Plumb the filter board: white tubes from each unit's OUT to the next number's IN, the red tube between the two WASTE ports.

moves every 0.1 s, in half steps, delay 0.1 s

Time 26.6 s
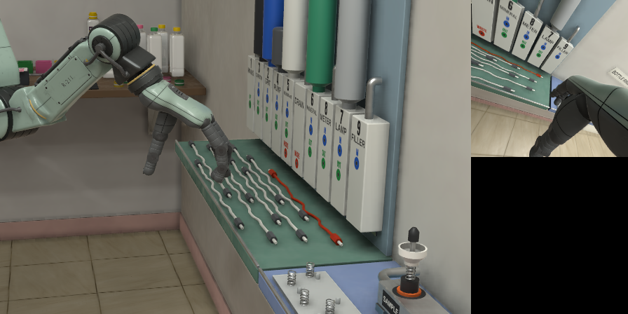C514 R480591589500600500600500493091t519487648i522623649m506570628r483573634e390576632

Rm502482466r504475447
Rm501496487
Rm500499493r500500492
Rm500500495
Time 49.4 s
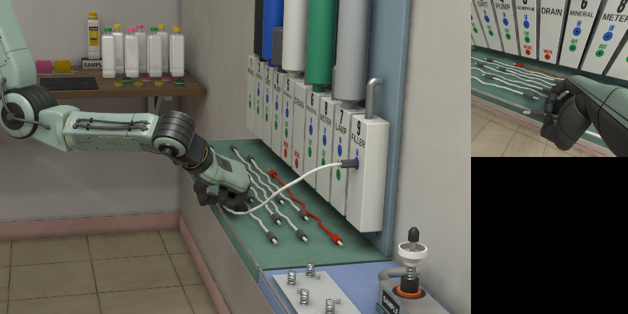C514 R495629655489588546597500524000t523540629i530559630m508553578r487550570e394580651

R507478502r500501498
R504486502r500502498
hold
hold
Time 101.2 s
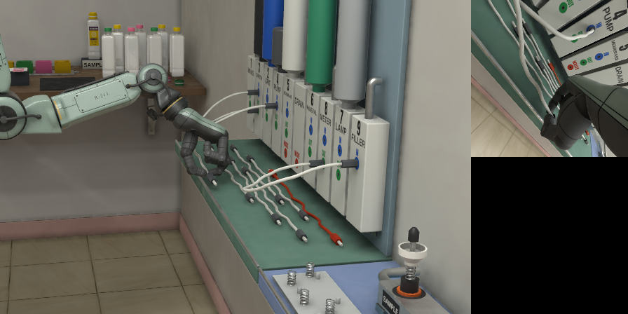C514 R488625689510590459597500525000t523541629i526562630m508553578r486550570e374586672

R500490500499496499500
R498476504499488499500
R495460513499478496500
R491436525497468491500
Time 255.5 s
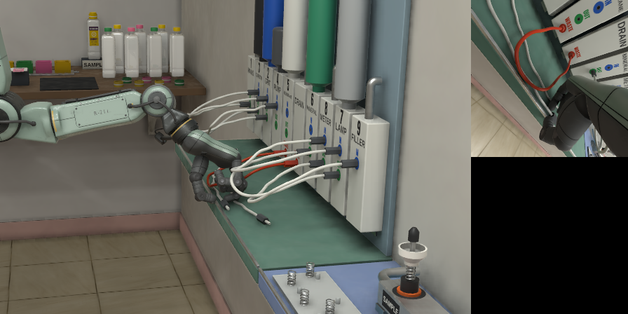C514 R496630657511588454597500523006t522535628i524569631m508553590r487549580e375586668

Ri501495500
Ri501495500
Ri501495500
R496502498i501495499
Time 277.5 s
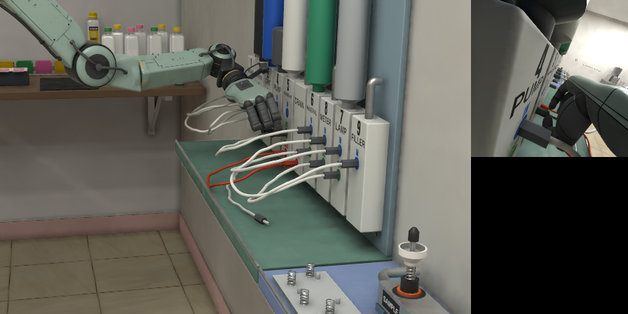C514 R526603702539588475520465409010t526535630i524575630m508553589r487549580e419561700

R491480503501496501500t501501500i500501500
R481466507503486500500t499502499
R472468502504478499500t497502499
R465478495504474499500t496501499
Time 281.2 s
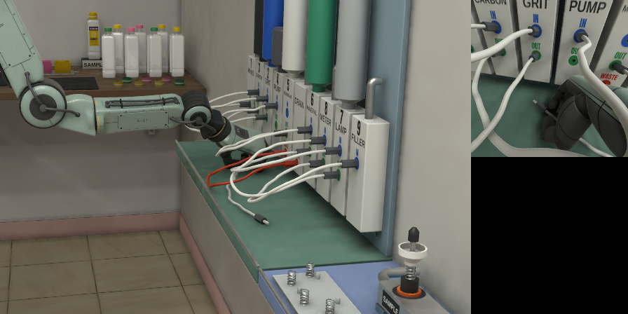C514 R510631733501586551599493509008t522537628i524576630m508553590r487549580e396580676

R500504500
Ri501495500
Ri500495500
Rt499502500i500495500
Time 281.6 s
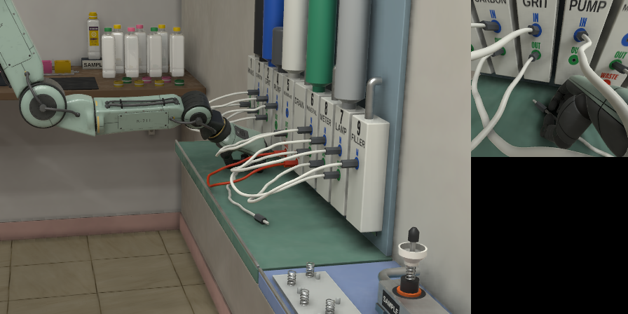C514 R510631733501586551599493509001t523541628i525569631m508553590r487549580e396580676

Rt499503500i500495500
Rt500503501i501495500
Rt500504501i501495500
R500502500i501495499
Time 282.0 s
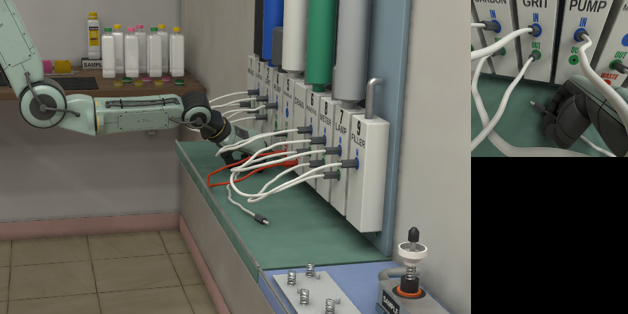C514 R510631733501586551599493509000t523543629i525565632m508553590r487549580e396580676

R500496500t500505500i501494498
R499488501t500502499i501496498
R501476501t500505497i501493496m500500497r500500497
R500472500m500499496r500500496
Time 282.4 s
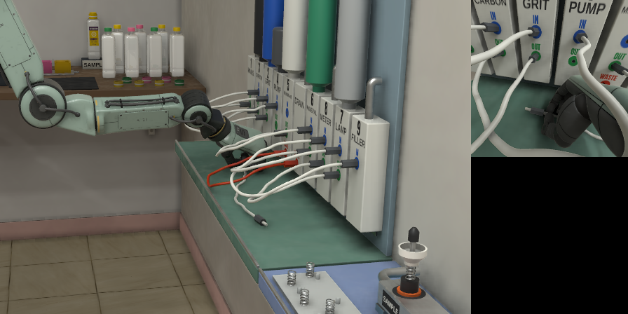C514 R510629733501586551599493509000t523544630i525564632m508553589r487549580e396580676

R500480500t500504498i501495497m500500496
Ri501495497m500500496r500500497
Rm500500496r500500497
Rm500500496r500500497
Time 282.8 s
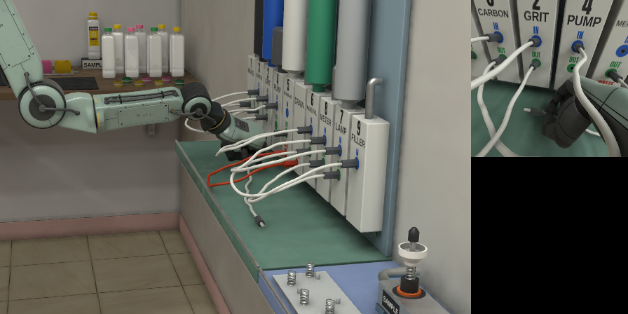C514 R510626733501586551599493509000t523544629i525563632m508552583r487549574e396580676

Rm500500496r500501497
Rm500501497
Rr500501498
R500496500
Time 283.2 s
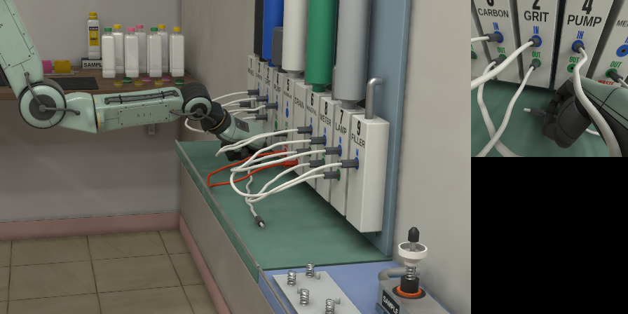C514 R510626733501586551599493509000t523544629i525563632m508553579r487550571e396580676

R500492500r500501499
R489490491504500502500
R474490481510498502500
R451498466514496500500
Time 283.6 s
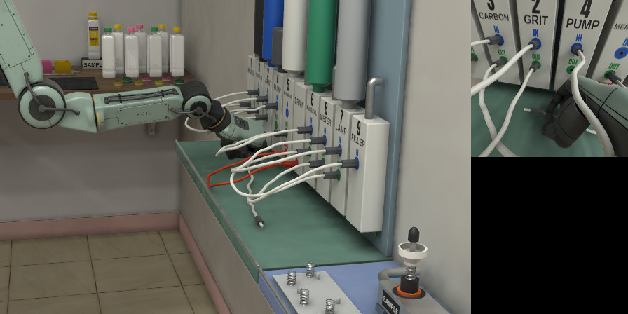C514 R507624731501584554599493509000t523544629i525563632m508553579r487551570e393581674

R429506451517498503500t500505497
R411502449515500505500t500506497i501494496m500500499r500500499
R404490453511502506500i501493496m500500498
R402478460505502506500t500507496i501493495r500501498
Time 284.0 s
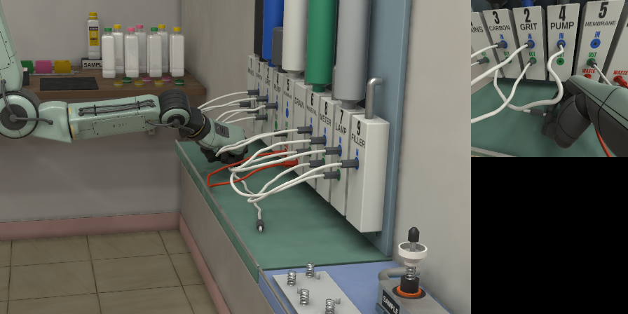C514 R492624722499578562599494509000t523544629i525563632m508553578r487551569e375586669

R402468469500500506500t500508496i501492495m500501498
R408452485491496505500
R416436502484490507500i502492495
R429428518483488502500
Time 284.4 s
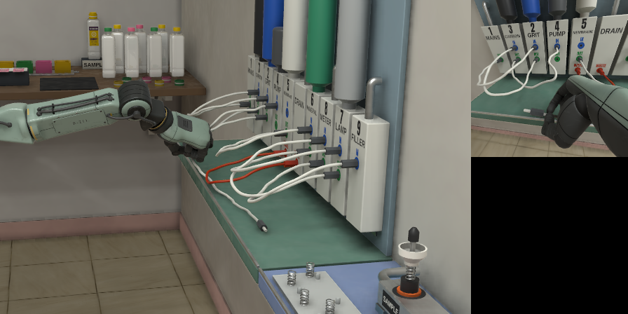C514 R469613717495581558599499510000t523544629i525563631m508554576r487552568e358587667

R438426531485488495500
R455438528489492491500t500508496
R471454516496498490500
R486470508
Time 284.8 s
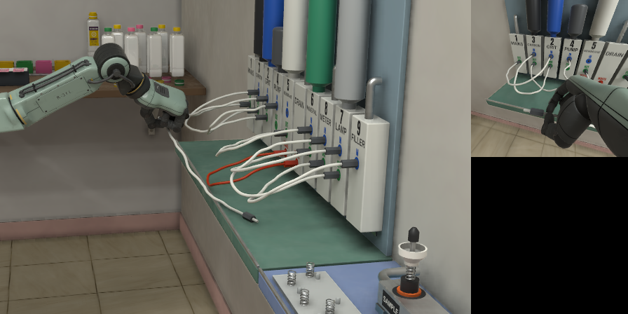C514 R459600722498586551599493515000t523544629i526563631m508554576r487552568e353587665

R494484503
R501488501501500501500r500500499
R503486500503504506500t500505498i500495497
R509480497508514514500t500504498r500500501
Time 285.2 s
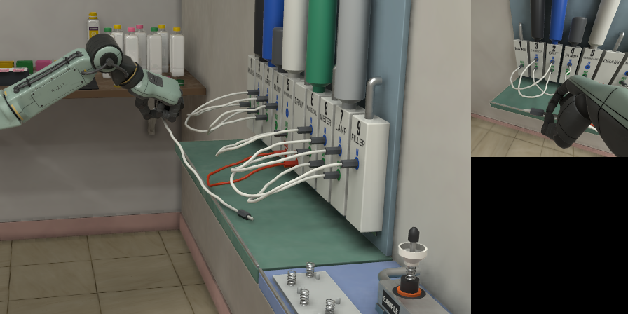C514 R458596722497585552599495514000t523544629i526563631m508554576r487552567e354587666

R516476493514526523500m500499501
R527476491515534530500m500499502r500499502
R537482490515538533500t500505498
R546486487516538532500t500506497i501494496
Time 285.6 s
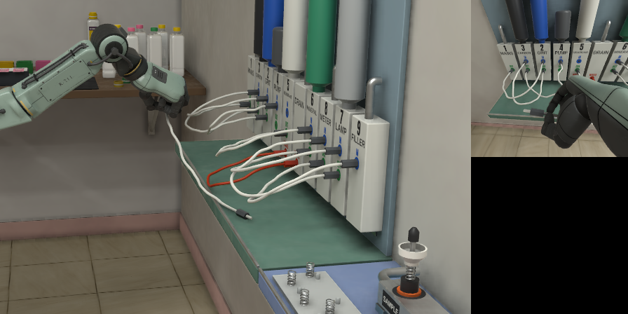C514 R463591721494578562598515490000t523544629i525563631m508553578r487551569e363587668

R547486486516538532500t500507497i501493496m500500499r500501499
R546488487516538532500
R546488487516538532500t501508496i502492495m500501498
R548490487517538533500r500500499
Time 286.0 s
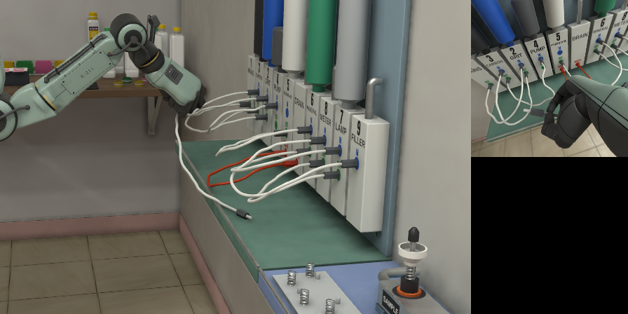C514 R472589719495569572587538469000t523544629i525563631m508553577r487552568e376586670

R548490487517538533500
R550492489515536533500
R550494489515536533500t500508496
R550496491516538532500
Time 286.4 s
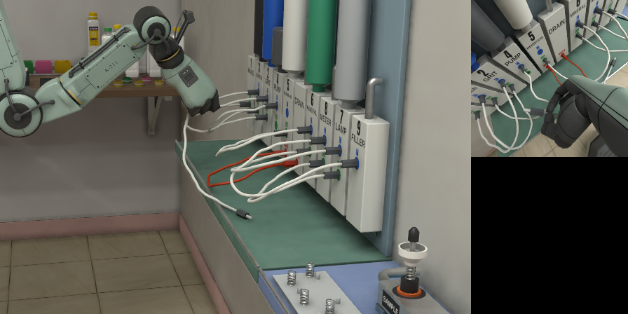C514 R485586716502557582560565453000t523544629i526563631m508554576r487552567e390582671

R548496493516538532500
R548496493516538532500
R548500493516538532500
R547504494516538532500
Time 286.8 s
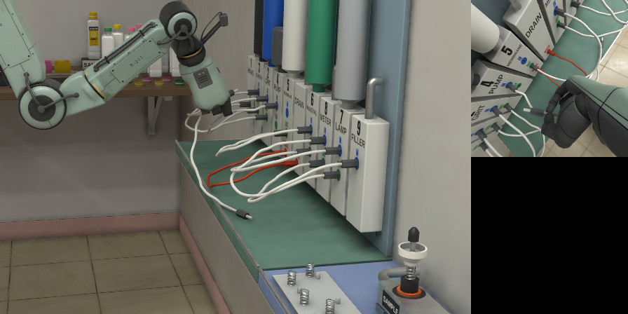C514 R496585715514548587527582450000t523544629i526563631m508554576r487552567e402578672

R542508498516536532500
R537518501515532527500
R528530504512526522500
R518534505511514514500
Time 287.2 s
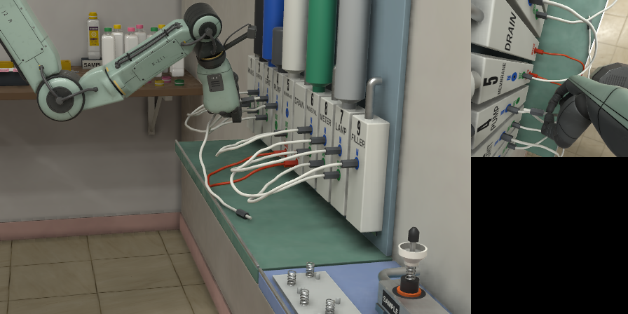C514 R505589715526542587497590457000t523544629i526563631m508554576r487552567e409574672

R513538507515504508500
R512546513527500505500t500507497
R512556519538500508500t500508496
R511550526546500511500
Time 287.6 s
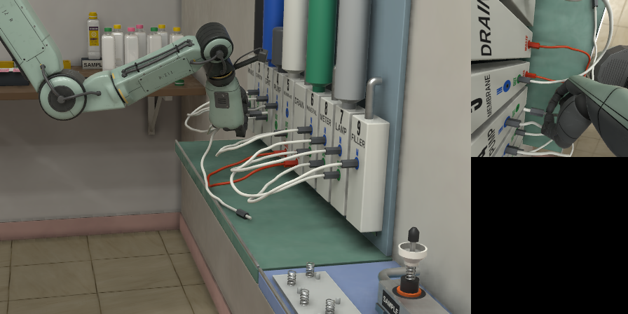C514 R508599718525526593490597476000t523544629i526563631m508554576r487552567e409574669

R508534534549500511500
R508518531539502507500
R504506524527502505500
R501500513514500503500
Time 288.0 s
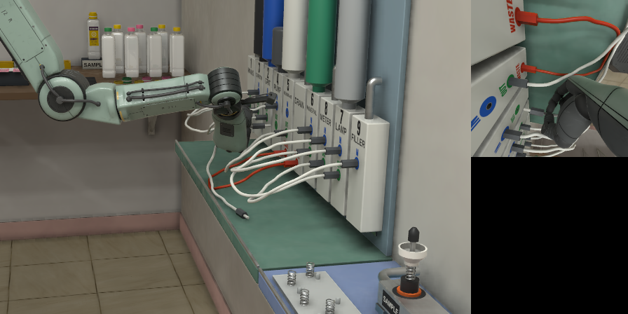C514 R510602725524499597483598505000t523544629i526563631m508554576r487552567e411573668

Rt500506497i500494496
R500500500t500504498i500496497
Rm500499501r500500501
Rm500499502r500499502
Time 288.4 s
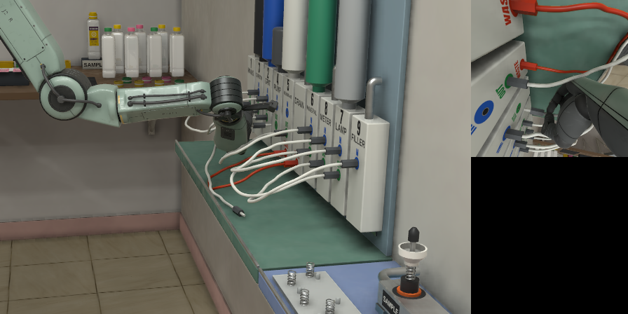C514 R510602725524497597483598507000t523544629i525563631m508554576r487552567e411573668

hold
Rm500500502
hold
hold
R504500502500496503500r500500501
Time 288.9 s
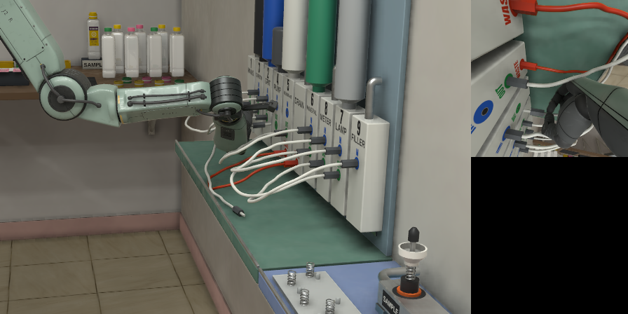C514 R510602725524498597483598507000t523544629i525564631m508553578r487551569e411573668

R508500503498492507500
R514498503497488511500
R517498503497486511500
R518498502i501494497
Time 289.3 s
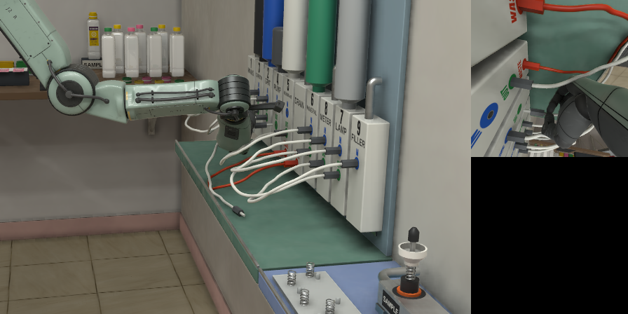C514 R512602726517500599476597504000t522544629i525564631m508553579r487550570e420567668

R517498503499502501500t500505498i501493497m500500499r500501499
R518500505500508497500i500494497
R521498508502510496500i501494497m500500498r500501499
R527498508500506497500t501506497i502493496r500500499
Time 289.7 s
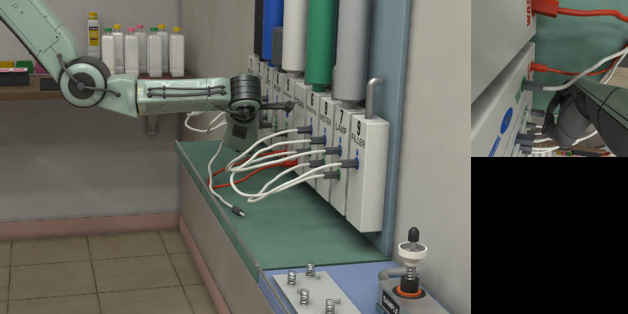C514 R515602727521499598477597505000t522544629i525563631m508554577r487552569e421567668

R529498508t501507497i501492496
R531498507t502508496i501492495r500500499
R531498507i502491495m500501499
R525498506i502491495
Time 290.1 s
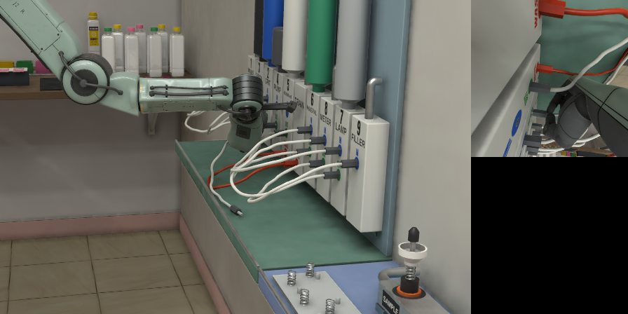C514 R518603727521500598477597506000t520545628i525563631m508554576r487552568e424564669

R528498506
hold
hold
R514498503
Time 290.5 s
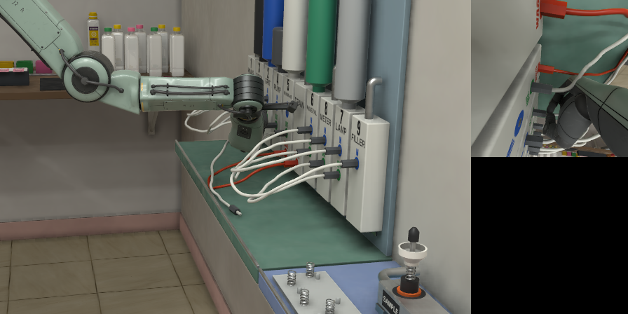C514 R518603727522500598476597506000t520545628i526563631m508554576r487552568e424564669

R503498500t503504498i501495497m500499503r500499502
R500498500t502498500i499504499m500499507r500499506
Rt502493501i498511500m500497510r500496509
Rt502492501i498511500m499500507r500497509
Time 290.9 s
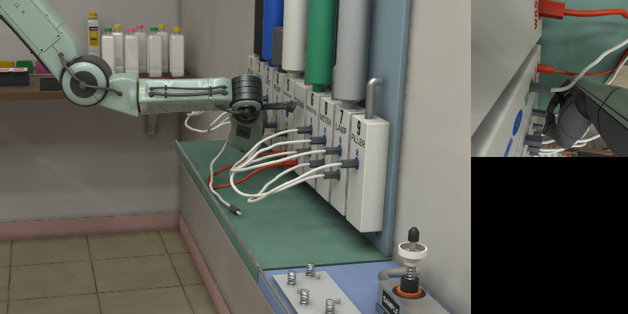C514 R518602727522500597477597505000t522543628i525568630m508552583r487549574e423566668

Rm499500507r500499508
Rt501496501m500500503r500501506
Rm500500502
R500500503t500501500m500500501r500501502
